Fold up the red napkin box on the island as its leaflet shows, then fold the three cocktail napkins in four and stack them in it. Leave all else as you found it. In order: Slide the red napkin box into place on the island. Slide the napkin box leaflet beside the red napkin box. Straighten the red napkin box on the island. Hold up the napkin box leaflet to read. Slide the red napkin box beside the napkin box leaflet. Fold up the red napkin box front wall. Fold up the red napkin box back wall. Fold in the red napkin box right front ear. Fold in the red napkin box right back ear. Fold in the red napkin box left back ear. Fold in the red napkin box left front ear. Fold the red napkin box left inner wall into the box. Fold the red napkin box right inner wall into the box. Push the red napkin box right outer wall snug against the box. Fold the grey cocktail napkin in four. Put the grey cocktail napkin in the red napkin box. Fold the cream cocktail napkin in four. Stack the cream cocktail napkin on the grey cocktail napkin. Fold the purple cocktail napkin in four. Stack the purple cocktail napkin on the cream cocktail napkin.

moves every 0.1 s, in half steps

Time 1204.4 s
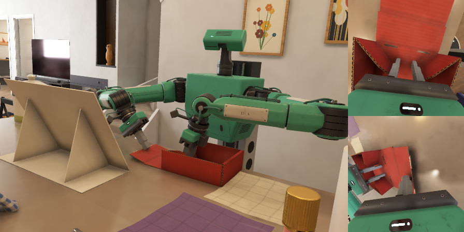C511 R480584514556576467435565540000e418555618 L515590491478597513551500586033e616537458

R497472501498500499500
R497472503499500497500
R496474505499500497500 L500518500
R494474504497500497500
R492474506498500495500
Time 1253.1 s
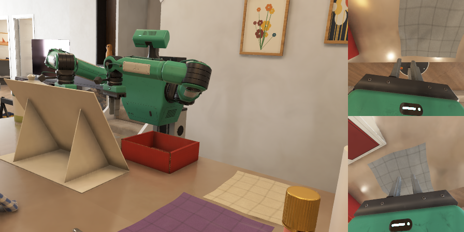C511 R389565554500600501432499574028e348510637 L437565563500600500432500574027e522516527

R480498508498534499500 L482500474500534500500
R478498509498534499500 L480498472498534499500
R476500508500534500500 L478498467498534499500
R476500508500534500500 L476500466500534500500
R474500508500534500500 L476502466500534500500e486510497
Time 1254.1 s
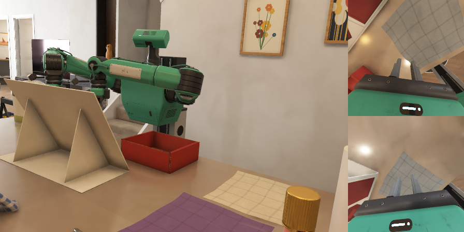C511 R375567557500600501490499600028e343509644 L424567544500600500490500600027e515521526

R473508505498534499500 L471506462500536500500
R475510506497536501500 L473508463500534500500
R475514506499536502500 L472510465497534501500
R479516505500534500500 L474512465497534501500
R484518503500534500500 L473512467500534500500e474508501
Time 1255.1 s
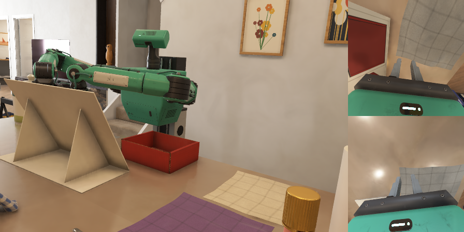C511 R366576558500600500552500585028e340511647 L411575525500600500553500585027e504527526

R499516502498520499500 L493522491500518500500
R501512503 L497520497
R501506503 L498510499
L500504500
hold
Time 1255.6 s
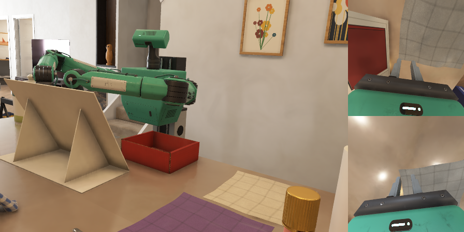C511 R366579558500600500559500580028e340512647 L410580524500600500559500581027e503530526

L501498503
hold
R502502501 L501502503
R502506501 L501506503499502502500
R499512502 L500510500
R499514502e503504492 L500514500
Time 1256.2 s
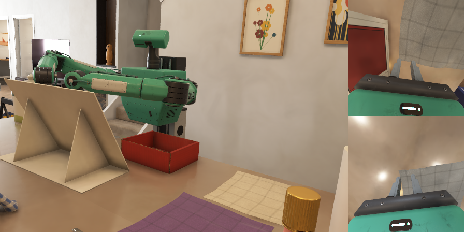C511 R366581558500600500559500580028e340513646 L410581523499600500560500580027e503531526

R499518502 L502518501
R502518501 L502520501
R502520501 L503520499
R500520500 L500520500
R499520502 L500518500
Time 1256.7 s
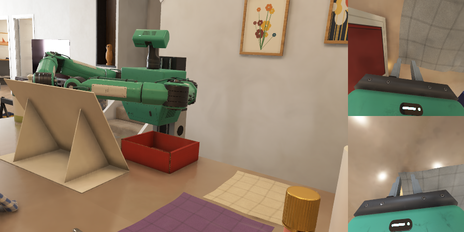C511 R366587557500600500559500580028e340514645 L410587523500600500560500580027e503534525

R501518503 L501516503
R501512503 L501512503
R501508503 L501508503
hold
hold
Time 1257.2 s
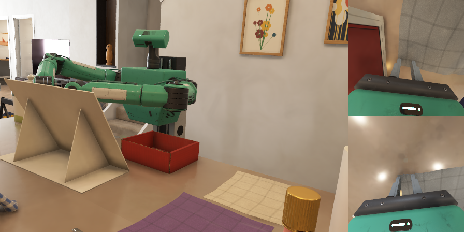C511 R366590557500600500559500580028e339516645 L410590523500600500560500580027e503535525

hold
R501500503 L502500501
R499502502 L502504501
R499506502 L501506503
R501506503 L499506502
R501508503 L499508502
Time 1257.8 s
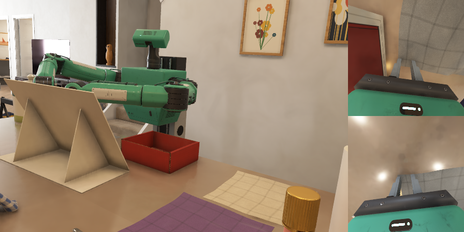C511 R366590557500600500559500580028e339517645 L410591523500600500560500580027e503536525

hold
R499508502502500501500
hold
R501506503500500500496 L501508503498500499497
R503506503 L502506505
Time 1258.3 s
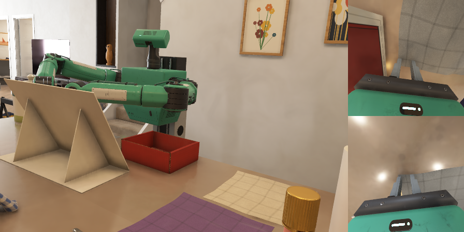C511 R366590557500600500560500580024e339517645 L410591523500600499560500580024e503536525

R502506505499500502495 L502506505500500500493
R504506506 L502506505
R504506506500500500496 L502506505500500500497
R504506508 L504506506
R502506507500500500496 L504506506500500500495
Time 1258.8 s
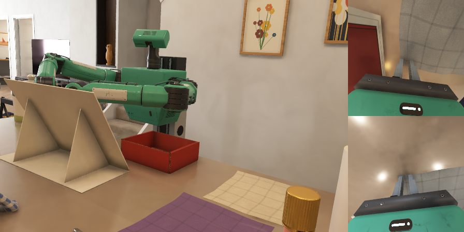C511 R366590558500600500560500580012e339516645 L411591524500600500560500580012e503536525

R504506508 L504506506
R504506506500500500497 L504506506500500500497
R504506508 L504506508
R504506506500500500497 L504508506500500500497
R504506508 L504508506
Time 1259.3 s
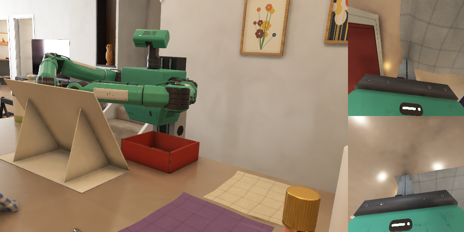C511 R367590559500600500560500580000e339516646 L411591525500600499560501580002e504536525

L504506506
R502506505
L502508505
hold
L503506503
hold
L501506503
hold
R501504504 L501508503
hold
R501506503
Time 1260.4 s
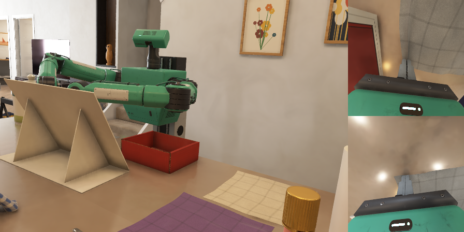C511 R367590560500600500560501580000e339516646 L412591525500600499560501580002e505536525

L501506503
hold
hold
L501508503
hold
hold
L501506503
hold
hold
L501508503
hold
hold
L501506503
hold
hold
L501508503
hold
hold
L501506503
hold
hold
L501508503
hold
hold
L501506503
hold
hold
L501508503
hold
R501504503
L501506503
R501506503
hold
L501508503
hold
hold
L501506503
hold
hold
L501508503
hold
L501506503
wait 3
R499494502
R499492502503500499514
R501488503
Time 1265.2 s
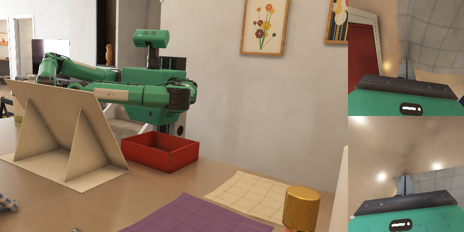C511 R367589560500600501560499580013e339516646 L412591525500600500560501580002e505536525

R501490503500500500528
R495492502
R491496501
R489500500
R489504500
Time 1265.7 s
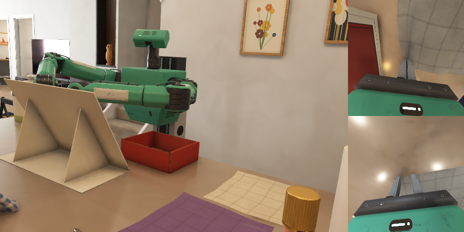C511 R366589560500600501560499580030e338516647 L412591525500600500560501580002e505536525

R493506502
R497506501
hold
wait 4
R501502503
R501506503
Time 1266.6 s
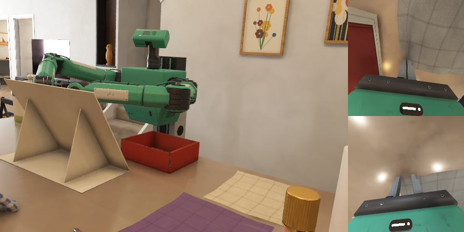C511 R365590560500600501560500580030e338516647 L412591525500600500560501580002e505536525

R501510503
R502510501
hold
hold
hold
R502508501500500500495
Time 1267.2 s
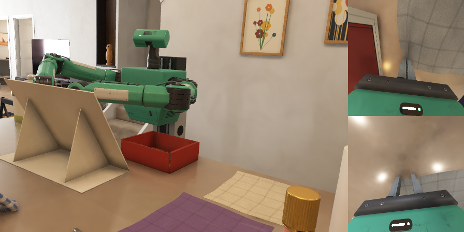C511 R365590560500600500560500580030e338517647 L412591525500600499560501580002e505536525

R501508503
R502508505500500500496
R504508506
R504508506500500500496
R504508506
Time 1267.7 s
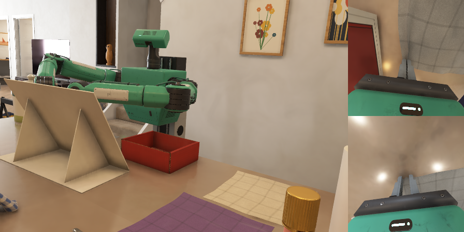C511 R365590560500600500560500580018e338517647 L412591525500600500560501580002e505536525

R504508506502498501496
R504508508
R504508508500500500496
R504508508
R504508508503500499497
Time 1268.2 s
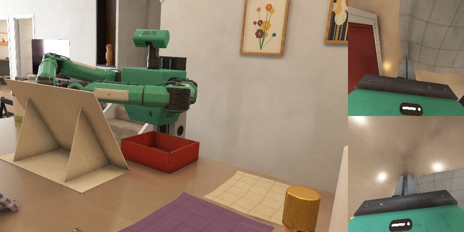C511 R366590561500600500559500580010e337516648 L412591525500600500560501580002e505536525

hold
R504508506500500500495
R504510508
R504508508
hold
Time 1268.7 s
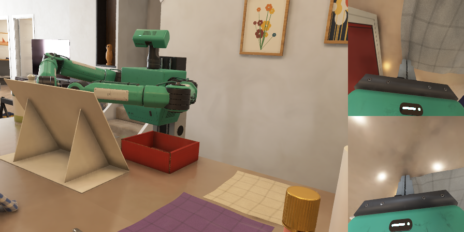C511 R367590562500600500560500580001e337516648 L412591525500600500560501580002e505536525

hold
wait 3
R501498504 L501498503
R501490503504500501500 L501490503501500498500
R501482503502500501500 L501482504
R502478505 L502480505
